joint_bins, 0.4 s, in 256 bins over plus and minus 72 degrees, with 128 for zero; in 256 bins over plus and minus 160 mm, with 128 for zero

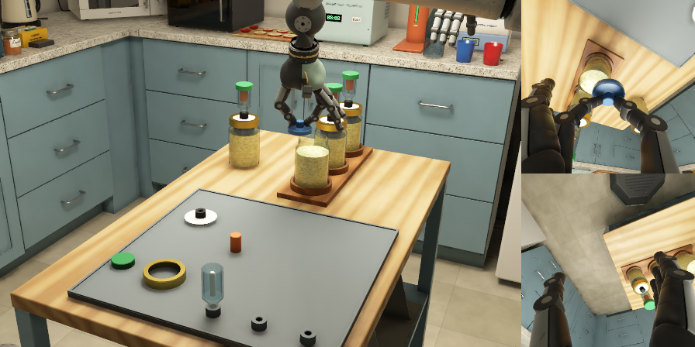R joints -36 135 38 111 -69 29 55, 492 -323 332, 0 0 -100, 0 100 0, 126, tips 0 -75 145, 23 74 147, 0 74 147, -23 74 147. L joints 96 26 -104 84 -65 4 9, 631 92 188, 16 -19 -97, 76 64 0, 14, tips 0 17 145, 23 -82 143, 0 -15 147, -23 -90 139. Torso joints 841. Base. Camera -146 1094 615, 61 -68 -40, -74 -67 1

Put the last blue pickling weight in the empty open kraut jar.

129 128 128 128 128 129 128 255 128 128 128 128 128 128 128 128 128 128 128 128 128 119 126 126 130 128 133 1 128 128 128 128 128 128 128 128 128 128 128 128 126 128 128 128
